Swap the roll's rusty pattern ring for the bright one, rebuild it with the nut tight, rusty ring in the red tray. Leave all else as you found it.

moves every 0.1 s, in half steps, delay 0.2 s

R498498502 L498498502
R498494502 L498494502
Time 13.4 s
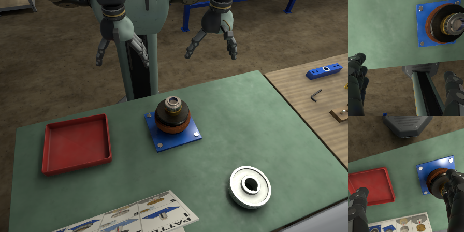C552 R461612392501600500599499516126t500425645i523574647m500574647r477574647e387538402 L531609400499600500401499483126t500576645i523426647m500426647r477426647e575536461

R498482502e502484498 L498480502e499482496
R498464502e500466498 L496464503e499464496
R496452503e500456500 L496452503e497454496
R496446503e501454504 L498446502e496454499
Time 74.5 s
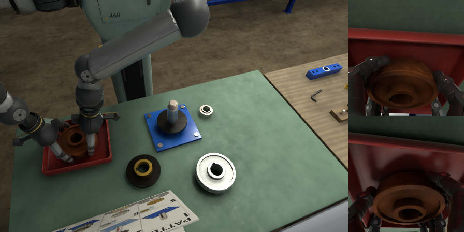C552 R408670345523597512455500589106t500439645i523540646m500563646r477571646e334575374 L428670352476597493526499403101t500556645i523466645m500438647r477428646e509568381

R498454502t500495500i500505500m500505500r500504500 L505454505t500504500i500494500m500495500r500495499
R504450499t500493499i500512500m500508500r500507498 L509450502t500509499i500487501m500492500r500493498
R524458495t500491500i500518500m500506501r500509496 L528458497t500511499i500481501m500490500r500491496
R546472493t500491500i500517500m500510498r500510494 L546472493t500509500i500477501m500489498r500490494
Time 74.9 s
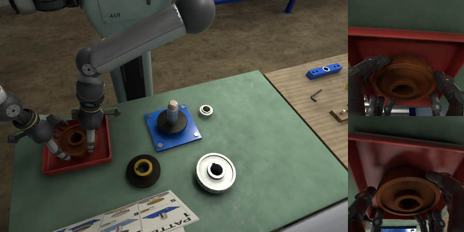C552 R408664345523597512455500589109t500438645i523542646m500565646r477573646e333574376 L429664353475597493526499403103t500557646i523464646m500437647r477427646e512564381

R567482489t500491500i500519501m500511496r500511493 L569482486t500511500i500478500m500489496r500489492e550478506
R582486484t500490498i500519498m500513494r500512492 L585486485t500510499i500481499m500489494r500488491
R594488481t500491496i500518495m500511493r500512492e568480431 L597488483t500513496i500483497m500488493r500487492
R600490480t500491495i500513495m500507496r500507495e578480432 L602490482t500512495i500484495m500491494r500489494
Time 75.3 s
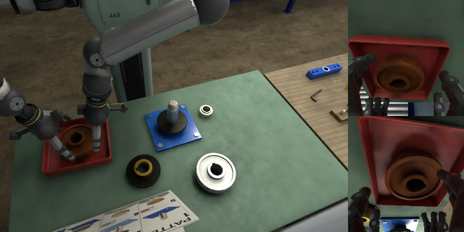C552 R416657343523596512455500589126t500428645i523562647m500576645r477584640e338571369 L438657351475597493526499403126t500568645i523440647m500424645r477416640e521559382

R602492480m500502498r500503498e587486436 L604492479r500494497
R602496482m500499500r500499500 L604494479i500493497m500499499r500500499
R602496482i500502499m500498501r500498501 L602496482m500501501r500503501
R602496482t500499500m500498502r500497502 L604498481m500502502r500503501
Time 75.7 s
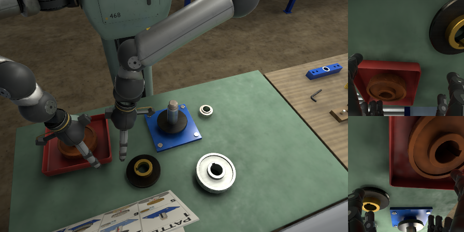C552 R438655338523597513454499589126t500419641i523580643m500586639r477594634e355567354 L461656346475596492526499404126t500581642i523421643m500413638r477402632e539555386

R604498479m500498502r500497502 L604498481m500503502r500503501
R602500480m500498502r500497503 L604500479m500503502r500503501e548492527
R602500480r500497502 L604500479m500503502r500502502
R604500479r500497503 L604500479m500503502r500502502
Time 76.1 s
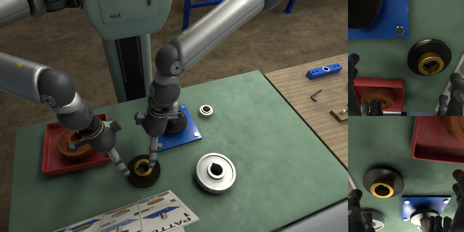C552 R461655333523596513454499589126t500416640i523582642m500584641r477591635e376567344 L484655341475597493526499403126t500584640i523418642m500414639r477406634e554555392

R602502482r500496502e606500487 L604502481r500502502
R602502482r500496502e609500495 L604502479r500503502
R602502480r500496502e611500503 L604502479r500503502
R602502480r500497502e614506510 L604502479r500503502
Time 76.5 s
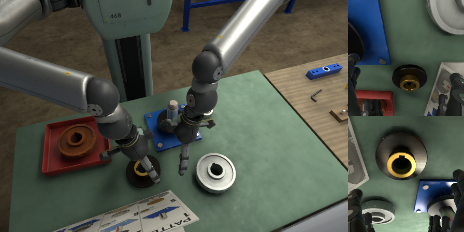C552 R484656328523596513454499589126t500416640i523582642m500582642r477588638e399567339 L507656336475597493526499403126t500584640i523418642m500417642r477409636e564554399

R602502478r500497502 L604502479r500504502
R600504480r500497502 L602504478r500504502
R594506481 L594506481r500503503e511526502
R582506484r500499501 L584504483r500503503
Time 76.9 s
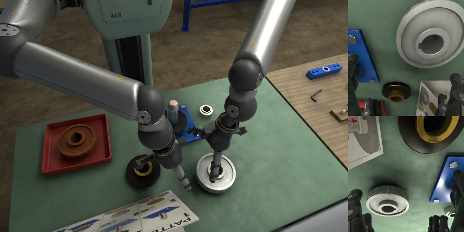C552 R507657323523596513454499589126t500416640i523582642m500582642r477584640e423567341 L530657331475597493526499403126t500584640i523418642m500418642r477412638e570554403

R563504488 L563504490r500503503
R541502490 L543502491r500503502
R519498494 L520500496r500502501
R502498500 L502498500
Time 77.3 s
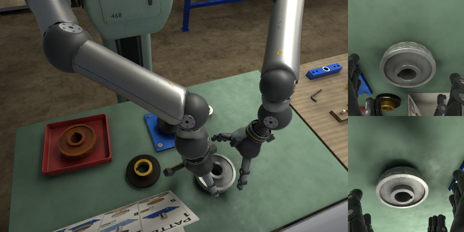C552 R525658319523596513454499589126t500416640i523582642m500582642r477582642e447570350 L549658328475596493526500403126t500584640i523418642m500418642r477416641e572558404

hold
hold
hold
hold
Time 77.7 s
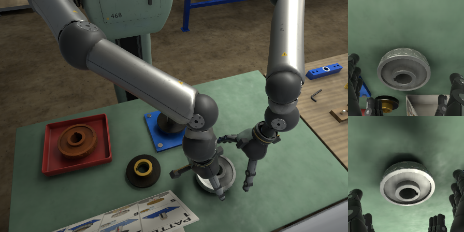C552 R528658318523596512454500589126t500416640i523582642m500582642r477582642e451571352 L552659327475597493526499403126t500584640i523418642m500418642r477418642e572558404

hold
R495498505 L498498500
hold
hold
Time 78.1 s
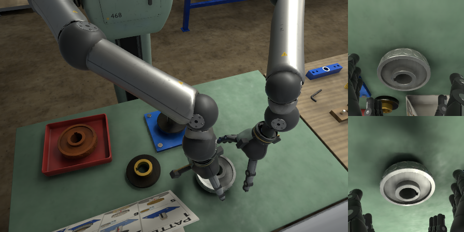C552 R528658318523596512454500589126t500416640i523582642m500582642r477582642e451571352 L552659327475597493526499403126t500584640i523418642m500418642r477418642e572558404

hold
R492512502 L494514501502500502500
R490528500498502502500 L490530502
R496540501 L488538500
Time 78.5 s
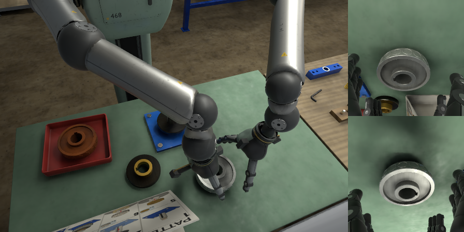C552 R528658318523596512454500589126t500416640i523582642m500582642r477582642e451571352 L553659327475597493526499403126t500584640i523418642m500418642r477418642e572558404

R505540505500500500500 L487538498
R505536507 L487538498
R504530507 L487532498
R499518506 L492518500
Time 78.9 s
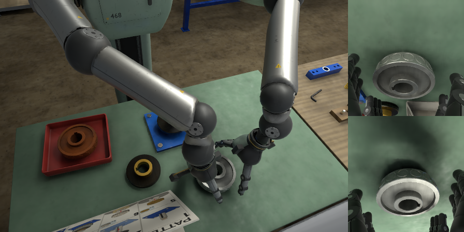C552 R528666318522597512455499589126t500416640i523582642m500582642r477582642e453576354 L551667326475597494526501403126t500584640i523418642m500418642r477418642e570563402

hold
L498498502
hold
hold
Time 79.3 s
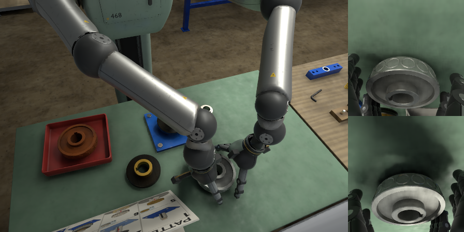C552 R529671318522597512455500589126t500416640i523582642m500582642r477582642e455579355 L549672326475597494526501403126t500584640i523418642m500418642r477418642e569566400

R496498503
Rt500504503i500497502m500495503r500498502 Lt500495503i500503502m500503502r500504502
R497498505500500498500t500507505i500494504m500492505r500494504 L498496502t500492505i500506504m500507504r500508504
Rt500511505i500491505m500489505r500491505 L498496502500500498500t500489504i500509504m500510504r500511504
Rt500513503i500489504m500488503r500488504 Lt500487503i500511503m500512503r500511503
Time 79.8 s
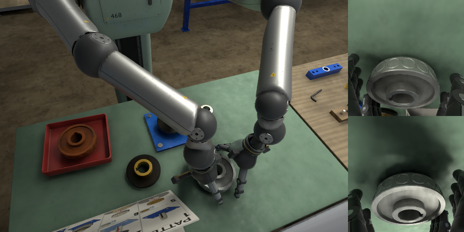C552 R529671318522597512455500589126t500417641i523582642m500582642r477582642e455579355 L549672326475597494526500403126t500584641i523419642m500418642r477418642e569566400

R496498503t500514501i500488502m500488501r500488502 Lt500489501i500512502m500511502r500509502
Ri500489501m500489500r500489501 Lt500496500i500510501m500509501r500503501
Rt500501499i500490499m500490499r500501500 Lt500501500i500509500m500509500r500501501
Rt500499500i500490500m500490500 Lt500502500i500510500m500510500
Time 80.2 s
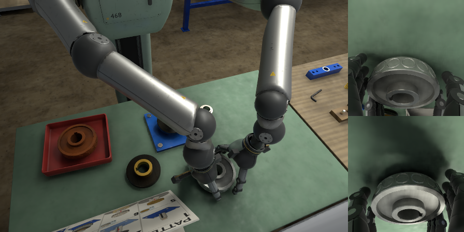C552 R530671319523597512455500589120t500430646i523570647m500568647r477571647e454579355 L549671326475597494526500403122t500570645i523431647m500431646r477429646e569566400

Rt500502500i500490500m500502500 Lt500497500i500510500m500511500
Rt500507500i500489500 Lt500492500i500511500m500499501
Rt500510499i500489499 Lt500489500i500511500m500498501
Rt500510499i500489499 Lt500489500i500511500
